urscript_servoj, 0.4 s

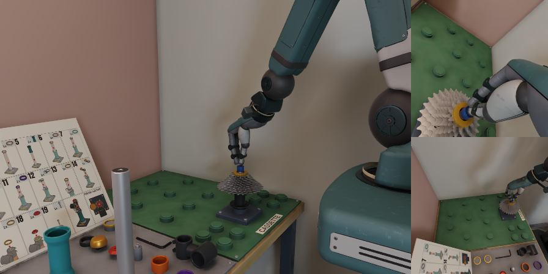R joints 20 7 142 -7 0, 447 -126 160, 0 0 -100, 94 -35 0, 0, tips 15 44 124, 21 54 125, 4 52 125. Torso joints 646. Base. Camera 4 632 405, 58 -79 -20, -81 -59 -1
servoj([0.3518, 0.1298, 2.4811, -0.1161, 0.0028])
rq_move(255)
set_thumb([0.015, 0.044, 0.124])
set_index([0.021, 0.054, 0.125])
set_middle([0.004, 0.052, 0.125])
set_torso([0.646])
set_base([0.000, 0.000, 0.0000])

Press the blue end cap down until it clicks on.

servoj([0.3517, 0.1876, 2.4811, -0.1731, 0.0028])
set_thumb([0.016, 0.054, 0.120])
set_index([0.020, 0.046, 0.123])
set_middle([0.004, 0.049, 0.124])
set_base([0.000, 0.000, 0.0001])
